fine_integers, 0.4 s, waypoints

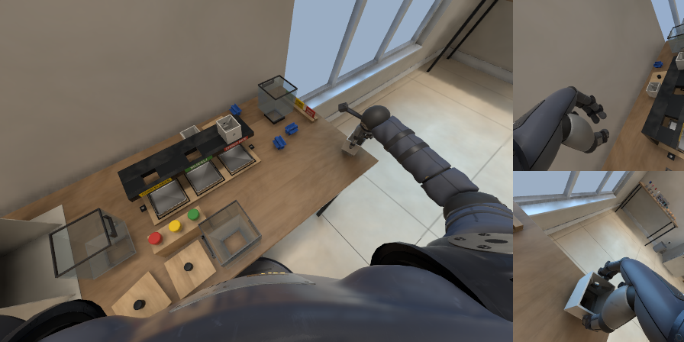R 556 -491 819, 0 0 -100, 65 -76 0, 64, tips 15 7 124, 24 86 126, 6 86 125, -10 40 66, -21 39 60. L 399 410 1177, 25 -4 -97, -95 16 -25, 16, tips 15 -31 124, 24 -62 125, 7 -62 125, -9 -40 66, -21 -39 60. Base. Camera 118 -11 1405, 52 -8 -85, -16 -99 0
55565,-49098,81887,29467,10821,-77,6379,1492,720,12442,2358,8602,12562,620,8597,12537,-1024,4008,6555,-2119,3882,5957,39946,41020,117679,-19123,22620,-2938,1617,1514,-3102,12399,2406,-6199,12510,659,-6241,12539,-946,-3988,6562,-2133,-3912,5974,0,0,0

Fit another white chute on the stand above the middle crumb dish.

55135,-48312,82956,29443,11111,-13,4678,1807,5150,11341,2182,6393,12260,553,6293,11939,-1019,4043,6126,-2022,3988,5533,39948,41034,117675,-19123,22620,-2939,1614,1463,-3029,12386,2427,-6193,12511,658,-6313,12546,-951,-3987,6574,-2090,-3922,5910,1,-1,-2
